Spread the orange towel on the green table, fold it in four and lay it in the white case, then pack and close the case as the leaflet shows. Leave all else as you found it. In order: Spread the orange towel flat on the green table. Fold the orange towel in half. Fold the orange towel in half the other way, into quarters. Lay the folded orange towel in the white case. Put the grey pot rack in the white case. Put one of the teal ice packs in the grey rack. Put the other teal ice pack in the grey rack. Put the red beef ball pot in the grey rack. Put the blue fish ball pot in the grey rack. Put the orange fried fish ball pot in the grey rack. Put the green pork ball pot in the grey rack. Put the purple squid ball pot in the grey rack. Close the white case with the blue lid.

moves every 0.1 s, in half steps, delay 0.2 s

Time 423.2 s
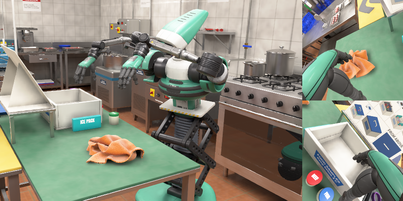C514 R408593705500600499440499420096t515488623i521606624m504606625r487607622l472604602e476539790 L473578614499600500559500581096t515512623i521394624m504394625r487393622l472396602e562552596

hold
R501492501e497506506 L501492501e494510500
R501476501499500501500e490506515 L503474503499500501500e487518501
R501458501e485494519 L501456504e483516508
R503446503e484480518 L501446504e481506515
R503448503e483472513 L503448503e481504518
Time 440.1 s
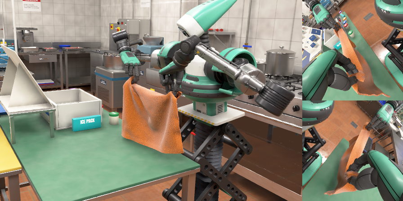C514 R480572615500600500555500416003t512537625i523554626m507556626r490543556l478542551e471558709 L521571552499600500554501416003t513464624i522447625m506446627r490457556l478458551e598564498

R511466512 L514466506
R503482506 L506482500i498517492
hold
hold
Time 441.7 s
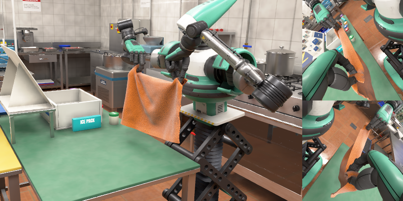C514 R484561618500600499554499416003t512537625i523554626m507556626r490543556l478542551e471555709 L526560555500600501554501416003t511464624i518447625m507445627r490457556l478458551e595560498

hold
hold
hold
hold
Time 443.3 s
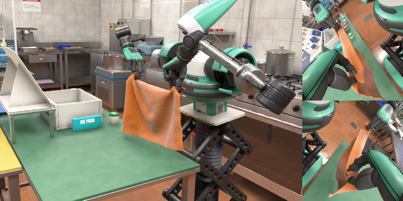C514 R481571616500600500554500416003t512537625i523554626m507556626r490543556l478542551e472556711 L523570553500600501554500416003t511464624i518447625m507445627r490457556l478458551e598563498

R424566456 L427568451
R428570458 L431570452
R429574459 L434574455
R431574458 L435576454
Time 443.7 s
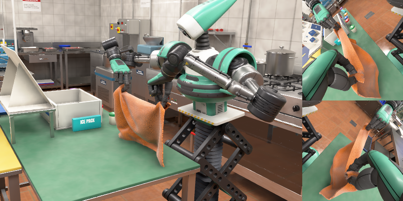C514 R466584607501600500554499416003t512537625i523554626m507556626r490543556l478542551e467561704 L508584543500600501554501416003t511464624i518447625m507445627r490457556l478458551e592569498

R431576458 L435576454
R432578459 L437578455e461524508
R432578462 L438580457e457522510
R432580462e486524450 L438580457
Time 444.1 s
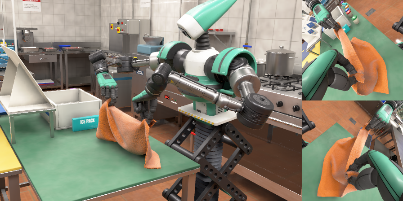C514 R453599598501600500554499416003t512537625i523554626m507556626r490543556l478542551e463568695 L495598534500600501555501416003t511464624i518447625m507445627r490457556l478458551e584576500

R435580462e488522446 L438580457
R435578462 L439580458
R436576464 L442576458
R439574467 L443572460
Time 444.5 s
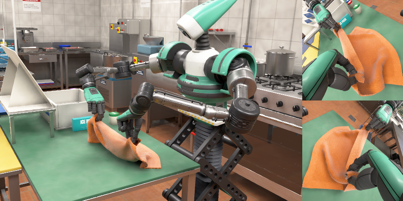C514 R440615589501600500554499416003t512537625i523554626m507556626r490543556l478542551e460573684 L481614526500600502555501416003t511464624i518447625m507445627r490457556l478458551e575581503

R442568467 L445568461
R445564470 L450566464
R451560474 L459562467
R468550483 L473550476
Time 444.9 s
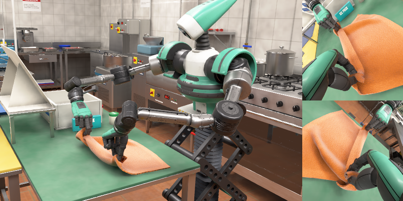C514 R428628581501600500554499416003t512537625i523554626m507556626r490543556l478542551e459578670 L469627518500600502555502416003t511464624i518447625m507445627r490457556l478458551e563585508

R482534492 L485534487
R490520501 L496518493
hold
hold
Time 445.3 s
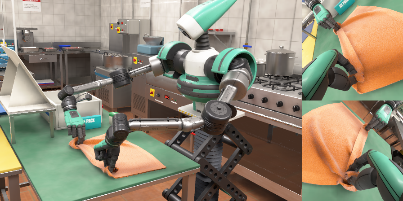C514 R422636578501600500554499416003t512537625i523554626m507556626r490543556l478542551e460581659 L464636515500600502555502416003t511464624i518447625m507445627r490457556l478458551e555586512

L502508496496502498500
hold
hold
Ri497483492m498482490 Lt508466484
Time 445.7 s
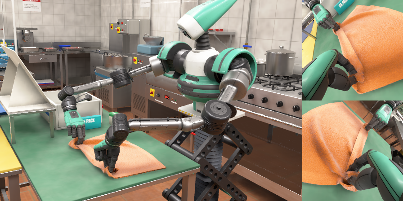C514 R422636578500600499554499416003t512537625i523554626m507556626r490543556l478542551e460581658 L464636515499600501554501416003t511464624i518447625m507445627r490457556l478458551e554586512

Rt506523490i499493496m498491494r500499502l500499501 Lt506478491i503510496m498509494r500501502l500501501
Rt504498498i500512500m500509498r501496504l501498505 Lt504502499i505492500m500490498r500501504l501501503
Rt504479500i499522501m501517499r500498508 Lt504520500i503478500m500475500r500503507l501503506
Rt504474501i499523500m501520500r500499507l501499506 Lt502523500i503475500m500479499r500502508l501502507
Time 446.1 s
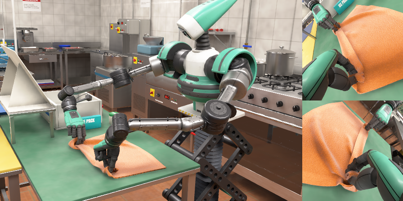C514 R422637578500600500554499416003t511538624i526553625m505558625r490542557l478541552e460581658 L464636514500600501554501416004t512464624i520447625m506444627r490458557l478459551e554586512

Rt501478500i498519499m500517500 Lt501521501i502479500m499482499
Rt500491500i497514499m500508500r500500502l500499502 L501502501500500500500t500508500i501491500m499490498r500500502
Rt500499500i498509499m500503500r500500501l500500502 Lm500493499r500500501l500500501
Ri499505500m500501501r500500501l500500501 Lt500499500
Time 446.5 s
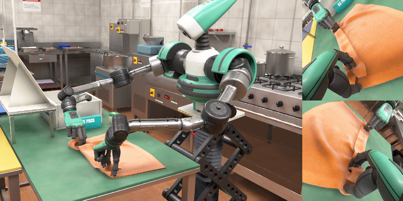C514 R421637578500600500554500416050t515514624i524579625m506579625r490540565l479539558e460581659 L464636514500600500554500416051t515486624i524421625m506420625r490460565l479461559e554586512

Ri500502500m500500501 Lm500499500
Ri501500501 Li501500500m500501500
R499500501t500504500i501499501m500499500 L500500497m500502501
R497500506t500509499i501495500m500497499r500500498l500500498 L503500494m500502501
R494500508t501514498i500493500m500494499r500500497l501500497 L506500492m500503501
R494500511i500493500m500494499 L507500490m500503500
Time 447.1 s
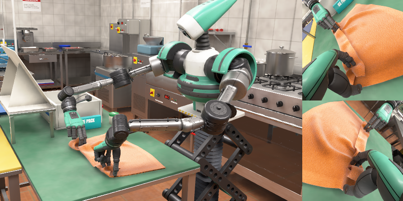C514 R421637578500600500554500416052t515515624i523584625m506581625r490540566l478539560e460581658 L464636514500600500554500416053t515486624i524420625m506417624r490460566l479461559e554586512

R494498511t500505499r500500497l501501497 L507498490m500503500
R495494510t499488502i501501501m500504501r500500502l500500502 L506494492m500503500
R497484506m500506501r500500502l500500502 L503486494i500501501
R501474504i501502500m500504501r500501503l500499503 L504474499
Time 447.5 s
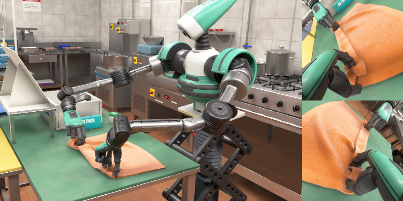C514 R420637580500600500554500416033t516528623i523577625m506575624r490540563l479539556e460581659 L465636512500600500554500416051t515486624i524420625m506419625r490460566l479461559e555586512

R516460515500496500500t500496500r500500502e493484531 L519460509500504500500i499501500m500499500
R533454530500492500500l500500501e494484555 L539454521500508500500m500499500
R555462550500486500500e501492578 L565464535500514500500e563496471
R573480566499482499500e511500591 L586480546500518500500e579500473
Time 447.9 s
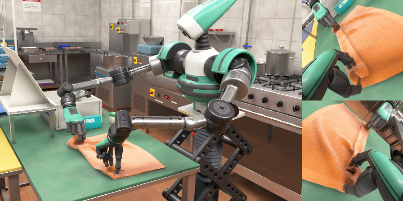C514 R421632582500600500555500417049t515515625i524579626m506580625r490541565l479539559e459579663 L467631512500600500553500415050t515486624i524421626m506421625r490460566l479461559e558585510

R581490575499480499500e518498593 L596490550501520499500e586500478
R581494575501480499500e521494587 L594494552501520499500
R573494566501480499500e520490574 L586494546501518499500
R562496558500484497500 L575496540501516499500
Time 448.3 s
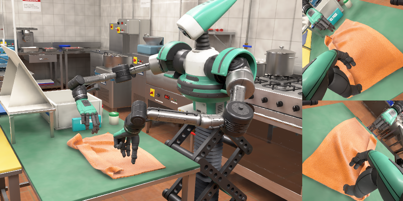C514 R434627595499600500565500424050t515515625i524579625m506580626r490540566l479539559e461578681 L483626520499600499543499410050t515486624i523421625m506421625r490460566l479461559e573584505

R544498541500488497500 L553498527503512500500
R527498524500492497500 L532498517503508500500
R512500510 L514498509501504499500
hold
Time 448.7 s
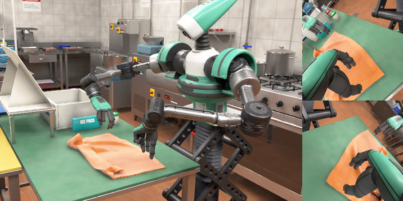C514 R447626607499600500573500432050t515515625i524579625m506580626r490540566l479539559e465575695 L499625529499600499532500405050t515486624i523421625m506421625r490460566l479461559e586583502

hold
hold
R501506501500502500500 L506506500500496500500
R501514504500506500500 L513516502500494500500
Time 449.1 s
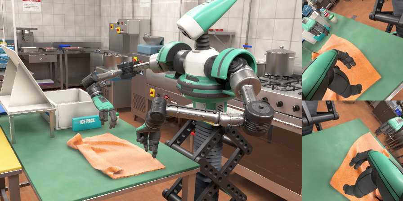C514 R449626608500600500574500433050t515515625i524579625m506580626r490540566l479539559e465575696 L500625530500600500531500405050t515486624i523421625m506421625r490460566l479461559e587583502

R501528510500512500500 L527530505500488500500
R501540513500516500500 L532540508500484500500
R501546513500514500500 L529544508500486500500
R501544507500510500500 L521542505500490500500
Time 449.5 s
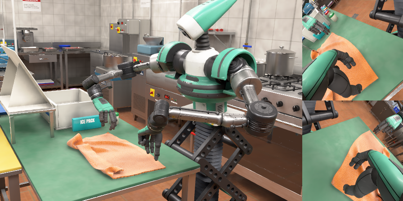C514 R449629609500600500571500430050t515515625i524579625m506580626r490540566l479539559e466576697 L503629530500600500535500406050t515486624i523421625m506421625r490460566l479461559e591583502

R500534503 L510534502
R500524500 L503524500
R500512500 L500512500
Ri499500500 Li500499500
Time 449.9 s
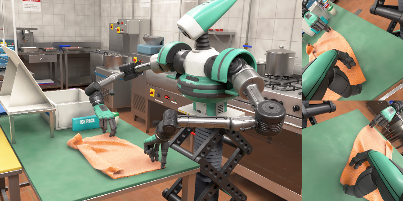C514 R449638610501600500565500424050t515515625i524579625m506580626r490540566l479539559e468578699 L508637531500600500543500410050t515486624i523421625m506421625r490460566l479461559e598583503

R499508501501500501500
Li501499500
Rt500499500 Lm500499501
R499506501t500503500i500497500m500498500 L500506500t500497500i500502500m500502501
R501506499t500505500i500495500m500496500 L499506501t500495500i500505500m500504500
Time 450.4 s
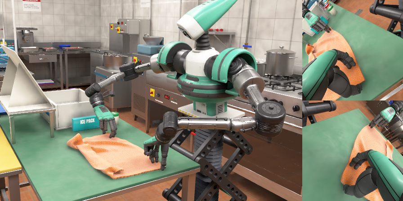C514 R449639610500600499566499424049t515515624i524579625m506579625r490540566l479539559e468578699 L508638531499600500542501409050t515486624i524421625m506421625r490460566l479461559e598583503

R503504497 L497506506t500495500m500505500
R504504496t500505500i500495500m500496501 L497506506t500495500i500504500m500505500
R503504494t500504500i500495500m500496501 L498504504t500496500i500504501m500504501
R503504494t500504500i500495500m500496501 L498504504t500496500i500504501m500504501
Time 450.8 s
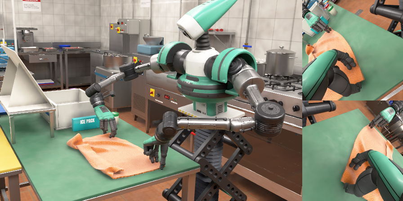C514 R450639610500600499565499424042t515519625i524576625m506576625r490540566l479539559e468578699 L507638532499600500542501409041t515481624i524426625m506425625r490460566l479461559e597584503

R503504494t500504500i500495500m500496500 L497506506t500496500i500504500m500504500
R503504494t500504500i500495500m500495500 L497506506t500496500i500506500m500505500
R503504494t500505500i500495500m500495500 L497506506t500496500i500505500m500505500
R504504496t500505500i500495500 L497506506t500495500i500504500
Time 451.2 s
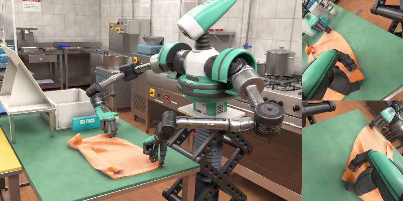C514 R451639609500600499565500424032t515523625i524570625m506570625r490540566l479539559e468578699 L506638534499600500543501409031t515477625i523431625m506431625r490460566l479461559e597584503

R504504496t500505500i500495500m500496501 L497506506t500495500i500505500m500504500
R504504496t500505500i500495500m500496501 L497506506t500495500i500505500m500504500
R503504494t500505500i500495500m500496501 L497506506t500495500i500504500m500504501
R503504494t500505500i500495500m500496500 L497506506t500495500i500505500m500504501
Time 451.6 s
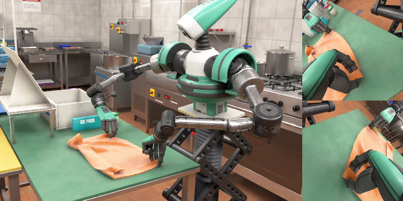C514 R452639608500600499565500424020t515529625i524564625m506564625r490540566l479539559e468579698 L506638535499600500543500410020t515471625i523437625m506436625r490460566l479461559e596585504

R504504496t500505500i500495500m500495500 L497506506t500495500i500504500m500504501
Rt500506499i500495500m500496500 Lt499494499i500504500m500504500
Rt500506499i500495500m500496500 Lt499494499i500504500m500504500
Rt499507499i500495500m500496500 Lt500493499i500504500m500505500
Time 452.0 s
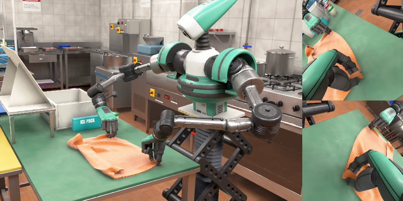C514 R453639606500600499565500424010t515533625i524558625m506558625r490540566l479539559e468579698 L505638536499600500542500409010t516467625i523443625m506442625r490460566l479461559e595585504

Rt499503499i500494500m500495500 Li500504500
Rt499502499i500494499m500495500 Lt500494500i500505500m500505500
Ri500499499m500495500 Lt500499500i500505500m500500499
Rm500494499 Li500506499m500500499
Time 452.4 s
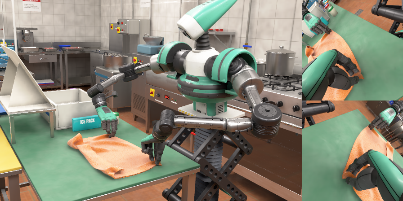C514 R453639606500600499565500424006t516534625i524554626m506555626r490540566l479539559e468579698 L505638536499600500542500409004t515465625i524446626m506445626r490460566l479461559e595585504

R499506501m500494499 Lt500490497i499504498m500504498
Rt501513496i498493498m500496497r500500499 Lt502477492i497509496m499510496r500500498l500499498
Rt502526490i497487495m499491494r500500497l500500498 Lt503466485i496514493m498516493r500500497l501500497
Rt504536483i495482492m498486491l501500497 Lt504461481i496516492m498517491l501499497
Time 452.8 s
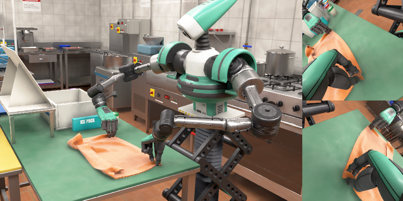C514 R453639606500600499565500424005t516533625i524554625m506551626r490540566l479539559e468579698 L505638536499600500543500409002t515465625i524450626m507446625r490460566l479461559e595585504

Rr500500497 Lt504461481i495515492r500500497l501499497
Rr500500497l501501497 Lt504461481m496516491r500500497
Rt504535483r500500497 Li496518492l500500498
Rr500500497l500500498 Lr500500497l500500498
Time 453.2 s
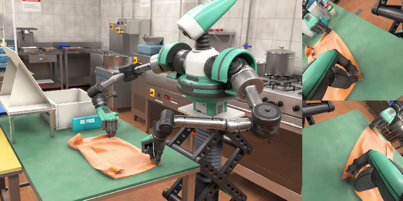C514 R453639606500600500565500424002t516534624i525551625m507551625r490540563l479539557e468579698 L505638536500600500543500409000t514462625i522449626m507448625r490460562l479460555e595585504

R500500500t504536483i494484493m497485491r500500497l500500498 L501502499l500500498
R500490500l500500498 L501492499r500499497l500499498
R497474500r500501498l500501498 L497476497l500499498
R494448497i495483492r500501498l500501498e493478501 L495450494500498500500
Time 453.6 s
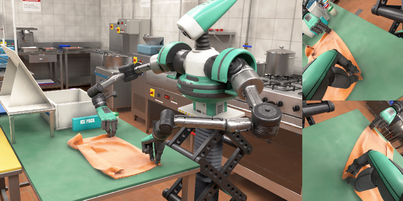C514 R453639606500600500565500424001t515535624i524551625m507551625r490540559l479540554e468579698 L505638536500600500542500409000t515462625i525450626m506448625r490460559l479460553e595585504

R489428491499502501500 L486428488r499499499l500499499
R477414484499506501500r499501499l500501499 L471414478500494503500e479476489
R467412476497508503500m497484491 L459412470498492504500r500499499
R459414470497508506500r499501499 L450412464497492506500r500498499
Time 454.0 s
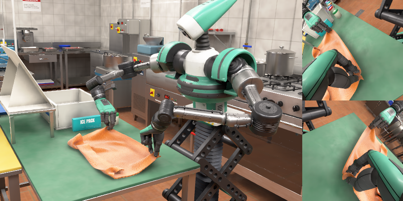C514 R451627605499600499565500424001t515535624i524551625m507551625r491541557l478541551e467575698 L503626534499600500544500410000t515462625i525450626m506448625r490459557l478458551e594583503

R457416469497508506500r500502499 L448416461497492506500
R456416470497508506500 L446416460497492506500
R456416470497508506500 L448416461497492506500
R454416469495508507500 L449416463494492505500
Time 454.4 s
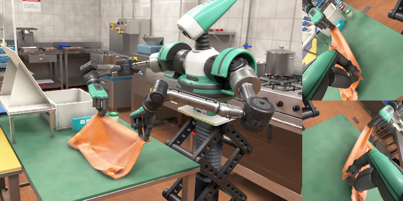C514 R442608599496600497560500420001t515535625i524550625m507551625r490542556l478542551e463572693 L493608527496600498549500413000t514462625i525450626m506448625r490457556l478458551e586579501

R453416467495506507500e480472455 L449416463494494505500
R452414468495506507500e482464454 L448414461494496508500
R452414468494504508500 L449414463493496510500
R450414470494502511500 L450414464493498510500
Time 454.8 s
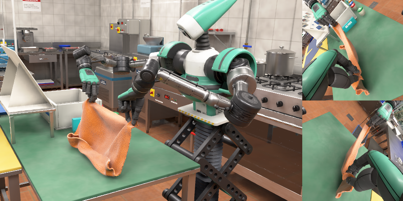C514 R432591592492599494556500417001t515535625i524550625m507551625r490543556l478542551e459567684 L482590519492600495553500415000t514462625i525450626m506448625r490457556l478458551e574574501

R450416470494502511500 L450416464493498510500
R449414468494500511500 L450414464494500511500
R450418470494500511500 L453418467494500511500
R456426473495500510500 L459426470493500510500
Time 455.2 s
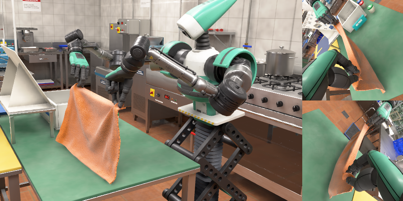C514 R421572586485598490554500416001t515535625i524550625m507551625r490543556l478542551e456560673 L471572511485598491554500416000t514462625i525450626m506448625r490457556l478458551e561566503

R465440480495500510500 L467440476493498507500e465448516
R476458486 L477458484
R486476494 L488476490497500503500
R494490497499502501500 L496490496
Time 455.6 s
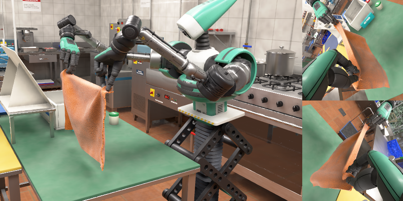C514 R413558580479597487555500416001t515535625i524550625m507551625r490543556l478542551e455550660 L462557505480597487555500416000t514462625i525450626m506448625r490457556l478458551e551555506

hold
hold
hold
hold
